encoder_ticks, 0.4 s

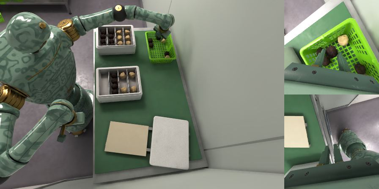R joints 122 51 -82 122 -115 127 88, 427 -206 159, 0 0 -100, -87 -50 -1, 14. L joints 120 49 -115 42 129 -117 105, 576 592 84, -16 26 -95, 95 -22 -22, 38. Torso joints 204. Base. Camera 720 -265 921, -8 41 -91, 92 38 9
3431,2629,1113,3431,740,3494,3050,14,3417,2611,742,2529,3516,712,3239,38,204,0,0,2048

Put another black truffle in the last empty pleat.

3429,2629,1114,3430,738,3495,3049,14,3597,2695,681,2874,3605,599,3438,37,204,0,0,2048
